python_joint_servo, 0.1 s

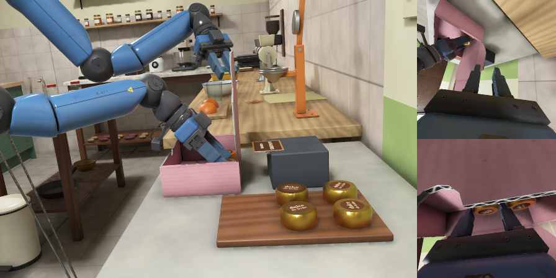R joints -33 11 83 -29 -64 46, 584 -4 34, 65 -9 -75, 14 99 0, 59. L joints 14 28 88 46 -103 -66, 628 194 213, 26 -66 -71, 93 37 0, 29. Torso joints 741. Base. Camera 527 -825 293, 3 97 -25, 99 -6 -9
right.servo_j([-0.574, 0.199, 1.443, -0.500, -1.115, 0.811])
right.gripper.move(0.059)
left.servo_j([0.248, 0.493, 1.542, 0.803, -1.806, -1.145])
left.gripper.move(0.029)
torso.move(0.741)
base.move(0.000, 0.000, 0.000)

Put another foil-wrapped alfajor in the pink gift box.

right.servo_j([-0.579, 0.174, 1.576, -0.481, -1.212, 0.762])
left.servo_j([0.248, 0.491, 1.545, 0.803, -1.807, -1.144])
